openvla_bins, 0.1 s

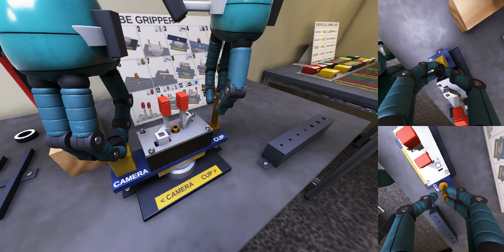R 52 -43 218, -3 76 65, -9 -65 76, 15, tips 0 -15 146, 12 19 147, -12 15 147. L -99 21 174, 0 83 55, 6 -55 83, 10, tips 0 14 145, 12 -13 146, -12 -13 145. Base. Head 0 38. Camera 237, 0 -79 -61

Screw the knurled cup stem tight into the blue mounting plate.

129 128 128 127 93 101 32 128 128 128 128 126 128 128 128 128 128 128 128 128 128 128 0 128 128 128 128 128 128 128 128 128 128 128 128 128 128
